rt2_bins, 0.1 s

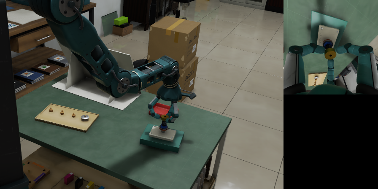R 558 77 104, -19 -8 -98, -92 -34 21, 34, tips 0 -25 136, 22 13 136, -22 13 137. Base. Camera -297 -812 871, 56 68 -47, 80 -60 7

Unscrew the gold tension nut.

0 128 128 128 129 129 131 211 128 129 128 127 128 128 128 127 128 128 128 128
